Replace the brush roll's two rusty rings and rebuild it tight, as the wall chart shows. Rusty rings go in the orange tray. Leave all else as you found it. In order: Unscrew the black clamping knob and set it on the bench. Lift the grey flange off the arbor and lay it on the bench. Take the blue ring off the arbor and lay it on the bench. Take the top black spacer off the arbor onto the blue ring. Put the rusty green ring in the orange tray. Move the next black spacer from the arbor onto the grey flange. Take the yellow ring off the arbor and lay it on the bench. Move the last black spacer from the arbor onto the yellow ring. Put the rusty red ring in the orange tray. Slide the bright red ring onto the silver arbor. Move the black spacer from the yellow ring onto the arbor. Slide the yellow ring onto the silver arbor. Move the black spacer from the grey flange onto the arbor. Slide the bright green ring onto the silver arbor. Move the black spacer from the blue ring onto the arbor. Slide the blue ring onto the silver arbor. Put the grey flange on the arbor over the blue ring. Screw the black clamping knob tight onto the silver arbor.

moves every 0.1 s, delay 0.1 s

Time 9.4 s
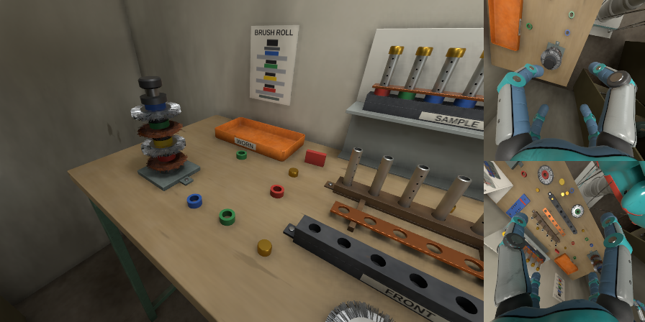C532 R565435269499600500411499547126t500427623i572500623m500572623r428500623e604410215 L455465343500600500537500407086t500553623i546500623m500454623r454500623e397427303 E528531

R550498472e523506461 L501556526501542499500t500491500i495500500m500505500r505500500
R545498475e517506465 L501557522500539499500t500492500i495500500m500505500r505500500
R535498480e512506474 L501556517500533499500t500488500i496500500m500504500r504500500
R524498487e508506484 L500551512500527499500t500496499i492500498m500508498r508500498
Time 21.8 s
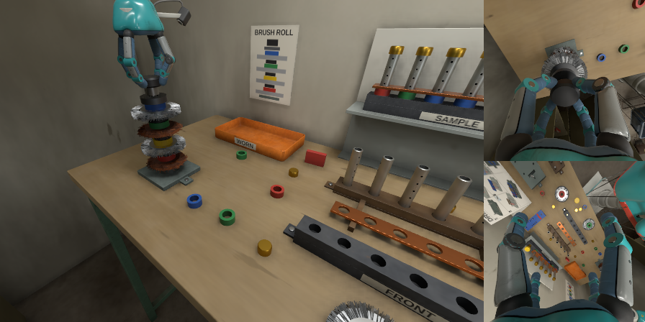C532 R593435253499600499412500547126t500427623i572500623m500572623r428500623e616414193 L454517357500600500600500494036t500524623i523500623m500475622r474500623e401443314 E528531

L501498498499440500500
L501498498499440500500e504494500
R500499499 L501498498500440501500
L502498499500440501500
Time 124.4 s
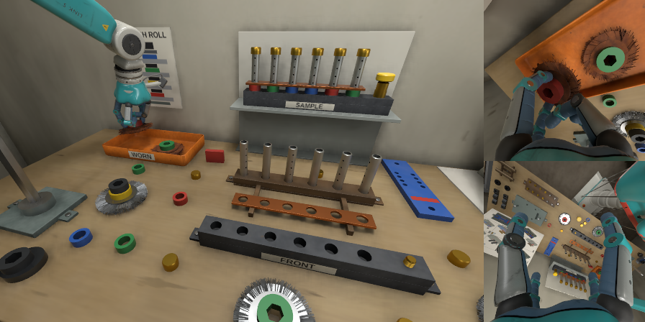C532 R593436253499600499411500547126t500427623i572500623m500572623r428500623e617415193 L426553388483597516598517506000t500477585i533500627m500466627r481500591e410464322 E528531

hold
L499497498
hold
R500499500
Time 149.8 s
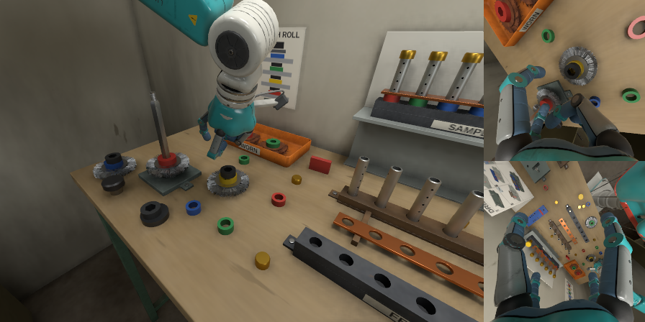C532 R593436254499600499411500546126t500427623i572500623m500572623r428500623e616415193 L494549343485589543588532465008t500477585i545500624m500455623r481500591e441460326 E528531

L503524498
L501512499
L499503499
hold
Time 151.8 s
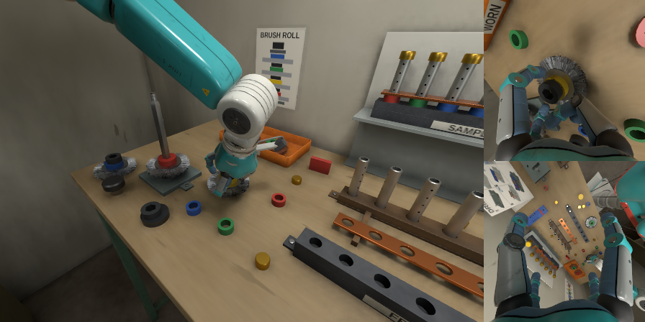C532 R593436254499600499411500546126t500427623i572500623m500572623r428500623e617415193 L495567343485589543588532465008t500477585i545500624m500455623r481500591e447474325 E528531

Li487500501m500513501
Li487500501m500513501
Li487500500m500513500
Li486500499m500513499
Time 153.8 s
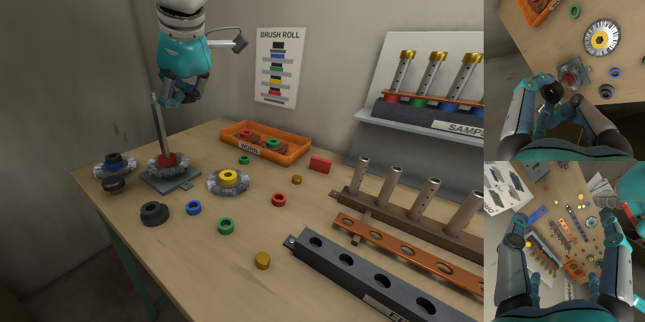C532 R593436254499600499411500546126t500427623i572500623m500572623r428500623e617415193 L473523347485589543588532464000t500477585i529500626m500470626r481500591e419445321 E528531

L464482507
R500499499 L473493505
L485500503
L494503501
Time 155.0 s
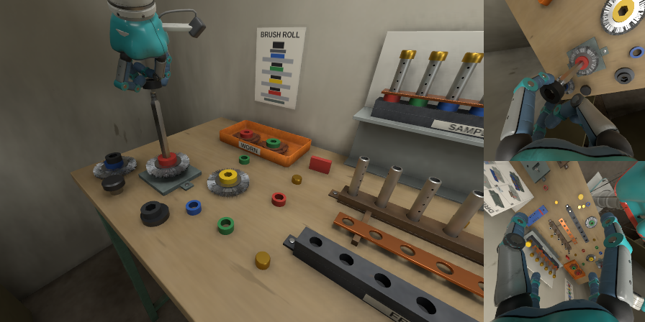C532 R593436253499600499411500546126t500427623i572500623m500572623r428500623e616415193 L458520350485589543587532464000t500477585i529500626m500470626r481500591e402442314 E528531

L499515500
L500515500
L500516499
L500520499e506506505
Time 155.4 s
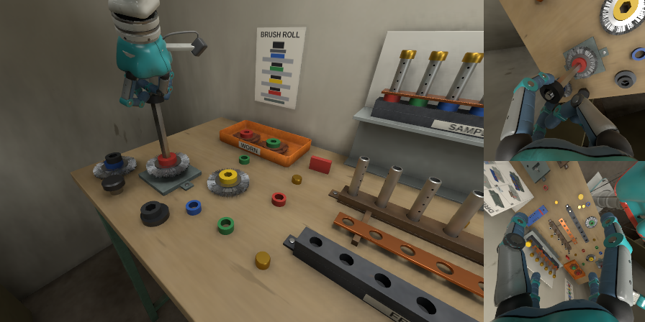C532 R593436253499600499411500546126t500427623i572500623m500572623r428500623e617415193 L458527350484589542588532464000t500477585i529500626m500470626r481500591e403446316 E528531

L500527499
L500534500
L499540500
L499540499
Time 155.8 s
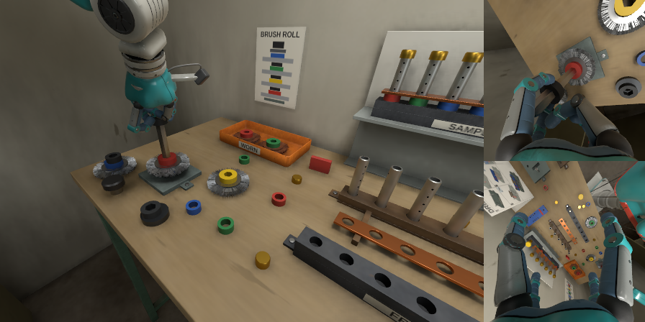C532 R593436253499600499411500546126t500427623i572500623m500572623r428500623e616415194 L458540350484589542588532464000t500477585i529500626m500470626r481500591e407450319 E528531

L500537499
L500531499
L500523499e508515504
L499515499e507507503
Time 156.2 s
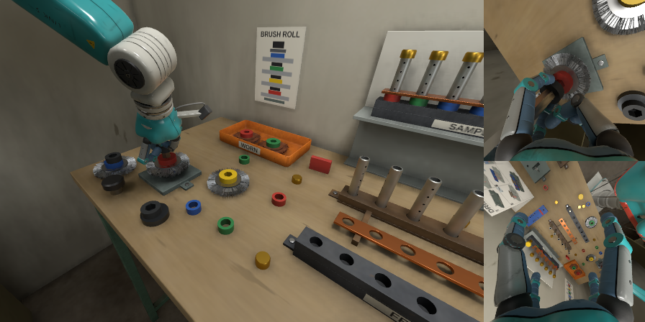C532 R593436253499600499411500546126t500427623i572500623m500572623r428500623e616415193 L458555350484590542588532464000t500477585i529500626m500470626r481500591e411460322 E528531

L500510499e504505502
L500504500
hold
hold
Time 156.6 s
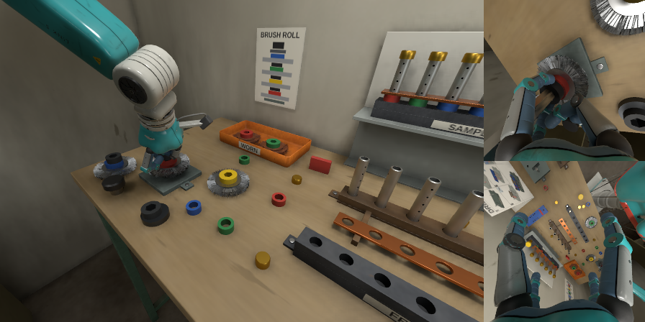C532 R593436253499600499411500546126t500427623i572500623m500572623r428500623e617415194 L458559351485589542588532464000t500477585i528500625m500470626r481500591e413463323 E528531

L499501499
Li506500500m500494500
Li516500500m500484500
Li516500500m500482500
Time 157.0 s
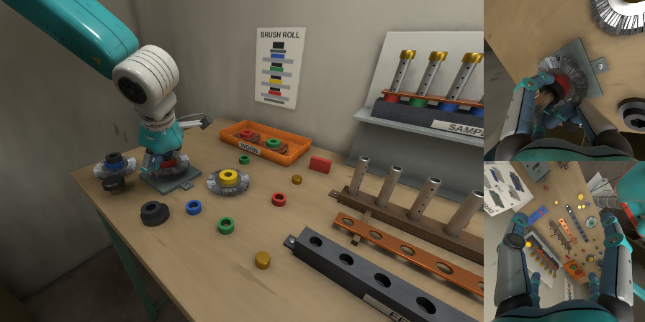C532 R593436253499600499411500546126t500427623i572500623m500572623r428500623e617415194 L458559350485589542588532464000t500477585i531500625m500468626r481500591e413463323 E528531

Li516500500m500483499
Li508500498m500494498
Li502500498m500501498
Li499500498m500504498
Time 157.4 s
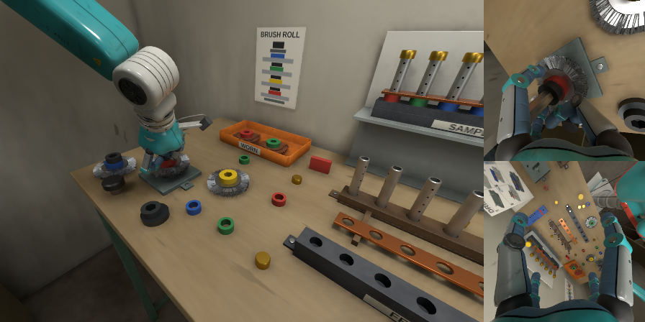C532 R593436253499600499411500546126t500427623i572500623m500572623r428500623e616415193 L458560350485589542588532464011t500477585i546500625m500452625r481500591e413463323 E528531

hold
hold
hold
L500487500
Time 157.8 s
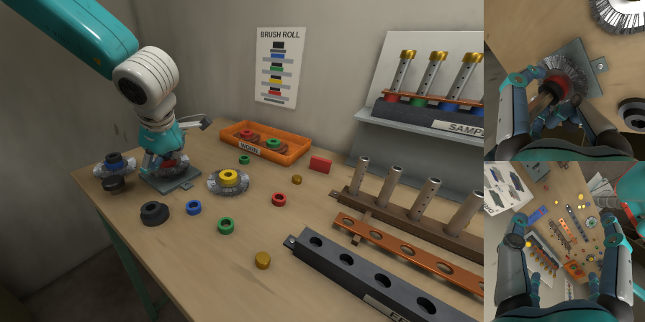C532 R593436253499600499411500546126t500427623i572500623m500572623r428500623e616415193 L458560350485589542588532464008t500477585i545500623m500456624r481500591e413463323 E528531

L500475500
L500460500
L501449499
L502440500
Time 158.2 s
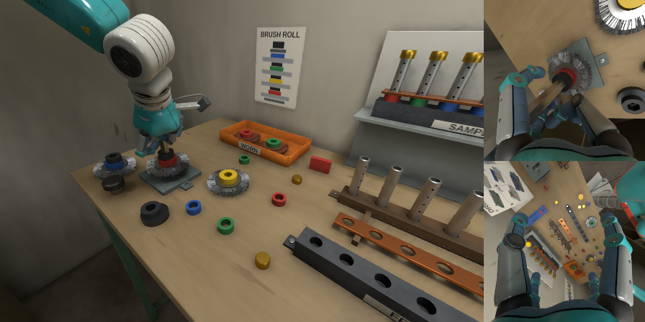C532 R593436253499600499411500546126t500427623i572500623m500572623r428500623e616415193 L458547350485589542588532464008t500477585i545500623m500456624r481500591e410458322 E528531

L502438500e488467487
L505438500e491469487
L508440501e495474489
L512451502e502481494
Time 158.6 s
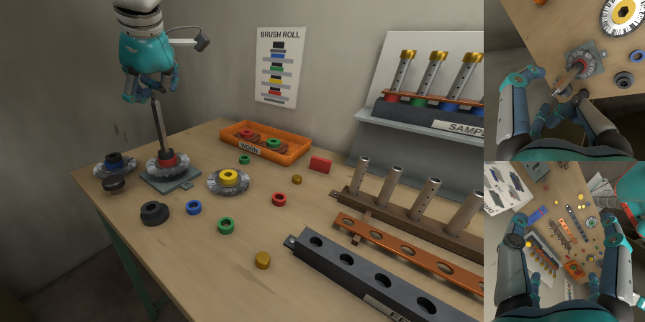C532 R593436253499600499411500546126t500427623i572500623m500572623r428500623e617415194 L460521351485589542588532464008t500477585i545500623m500456624r481500591e404444316 E528531

L516465503e510486499
L521491504
L526513504
L531533502501500500500
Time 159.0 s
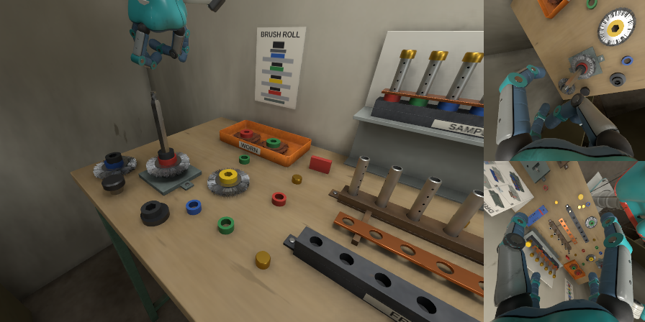C532 R593436253499600499411500546126t500427623i572500623m500572623r428500623e616415194 L467512352484589542588532464008t500477585i545500623m500456624r481500591e408438316 E528531

L534543498
L534548492
L533549486
L530550481e541531510
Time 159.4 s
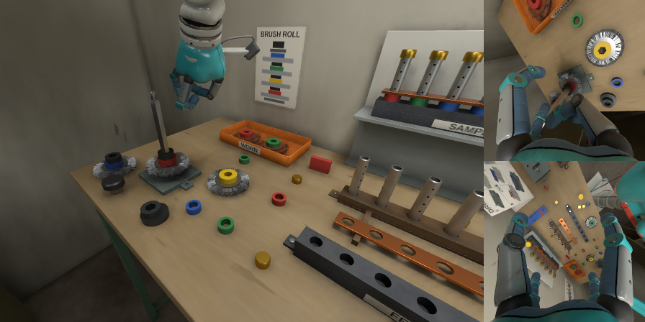C532 R593436253499600499411500546126t500427623i572500623m500572623r428500623e616415193 L482530351484589542588532464008t500477585i545500623m500456624r481500591e425447323 E528531

L527550479e541532506
L522549481
L516546485
L509537491
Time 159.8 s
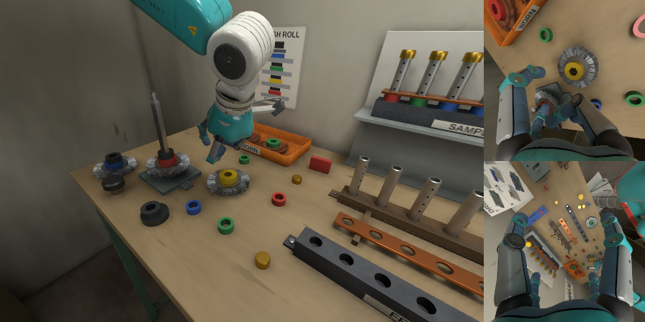C532 R593436253499600499411500546126t500427623i572500623m500572623r428500623e616415193 L493552343485589542588532464008t500477585i545500623m500456624r481500591e441461326 E528531

L504526496
L501513498
hold
hold
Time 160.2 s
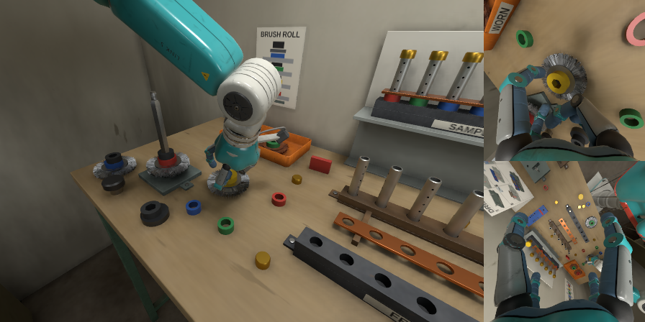C532 R593436253499600499411500546126t500427623i572500623m500572623r428500623e616415193 L495563341485589542588532464008t500477585i545500623m500456624r481500591e447471326 E528531

hold
hold
L499505500
L499512500
L500515500
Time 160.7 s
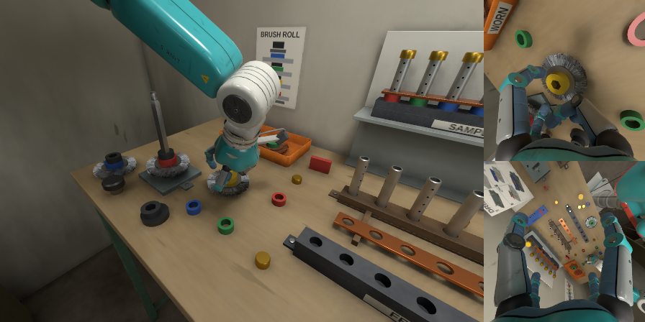C532 R593436253499600499411500546126t500427623i572500623m500572623r428500623e616415193 L495564342485589543588532464008t500477585i545500623m500456624r481500591e447471326 E528531

L500513500
L500510499
L499507499
L499503499
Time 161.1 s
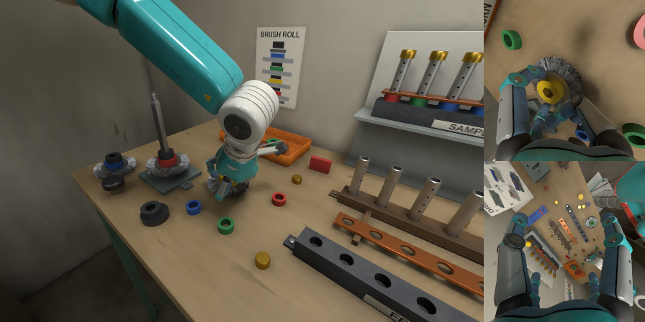C532 R593436253499600499411500546126t500427623i572500623m500572623r428500623e616415193 L495570342485589542588532464008t500477585i545500623m500456624r481500591e448476325 E528531

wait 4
L500499500
hold
hold
hold
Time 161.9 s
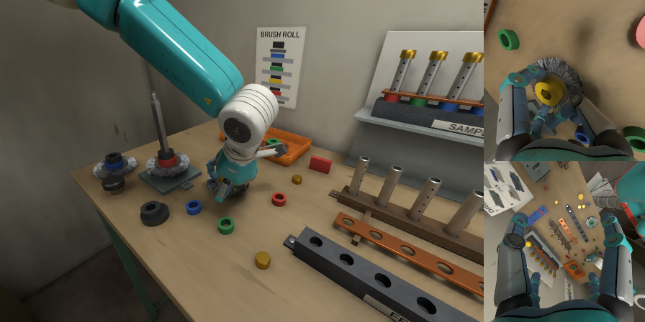C532 R593436253499600499411500546126t500427623i572500623m500572623r428500623e616415193 L495571342485589543588532464008t500477585i545500623m500456624r481500591e448476325 E528531

Li485500500m500515500
Li487500501m500513501
Li487500501m500513501
Li488500500m500513500
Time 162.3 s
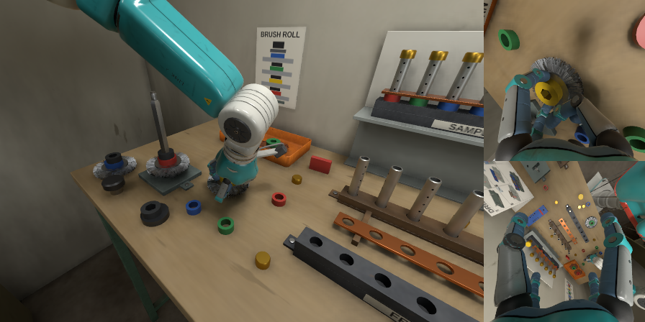C532 R593436253499600499411500546126t500427623i572500623m500572623r428500623e616415193 L495571342485589543588532464000t500477585i537500624m500463625r481500591e448476325 E528531

Li487500500m500514499
Li486500499m500514498
hold
Lm500512498
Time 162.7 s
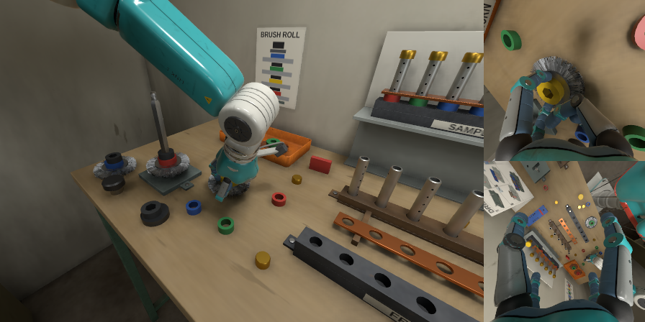C532 R593436253499600499411500546126t500427623i572500623m500572623r428500623e616415194 L495570342485589543588532464000t500477585i534500626m500466626r481500591e448476325 E528531

hold
Lm501511498
hold
hold
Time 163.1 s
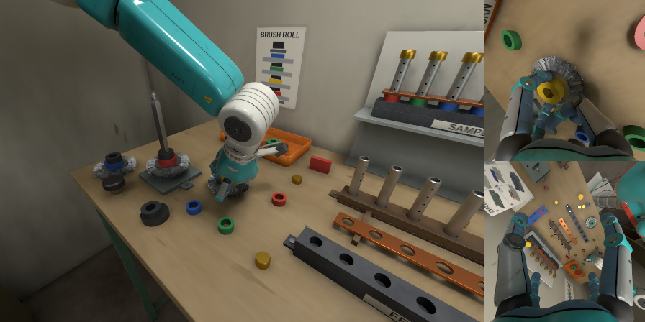C532 R593436253499600499411500546126t500427623i572500623m500572623r428500623e616415194 L495570342485589543588532464000t500477585i534500626m500466626r481500591e448476325 E528531

L499494499
L499485499
L499471500
L497459499
